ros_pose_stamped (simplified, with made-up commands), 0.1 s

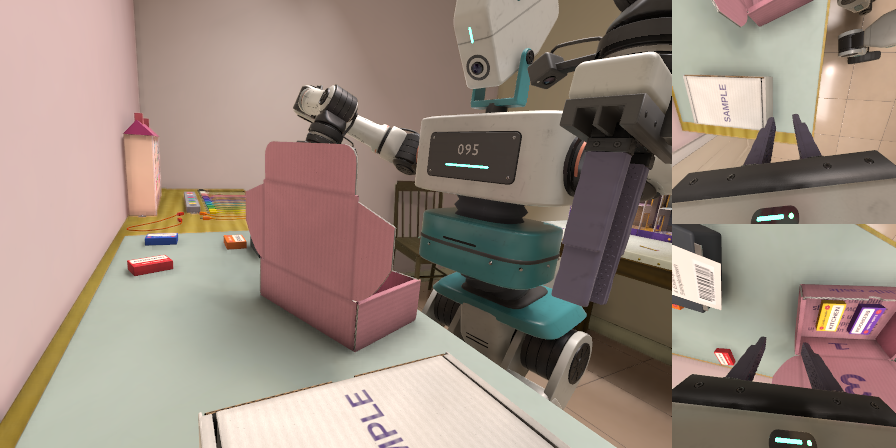R 473 -151 925, 42 2 -91, -4 100 0, 66. L 438 330 972, 17 0 -98, -98 0 -17, 32. Base. Camera 767 433 1072, -56 -80 -21, -82 56 6
right_pose: {position: {x: 0.4726, y: -0.1511, z: 0.9249}, orientation: {x: -0.022, y: 0.976, z: 0.003, w: 0.217}}
right_gripper: {position: 0.0656}
left_pose: {position: {x: 0.4378, y: 0.3304, z: 0.9719}, orientation: {x: -0.705, y: 0.704, z: -0.061, w: 0.062}}
left_gripper: {position: 0.0322}
base: {forward: 0.0000, left: 0.0000, turn_left: 0.000}

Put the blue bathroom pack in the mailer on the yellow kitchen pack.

right_pose: {position: {x: 0.4884, y: -0.2133, z: 0.9238}, orientation: {x: -0.002, y: 0.974, z: -0.005, w: 0.225}}
left_pose: {position: {x: 0.4379, y: 0.3304, z: 0.9719}, orientation: {x: -0.705, y: 0.704, z: -0.060, w: 0.063}}
